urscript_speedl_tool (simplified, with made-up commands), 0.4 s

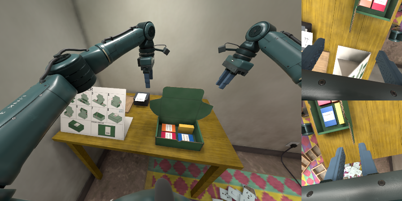R 332 216 433, -26 97 4, 14 0 99, 26. L -6 218 477, 7 100 -1, -14 0 -99, 93. Base. Camera 1320, 0 58 81, 100 0 0

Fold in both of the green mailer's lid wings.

right: speedl(in_tool([-0.023, 0.000, 0.082, 0.00, 0.00, 0.00]), a=5)
right: rq_move(195)
left: speedl(in_tool([-0.006, 0.000, 0.087, 0.00, 0.00, 0.00]), a=5)
left: rq_move(40)
set_base([0.000, 0.000, 0.000])
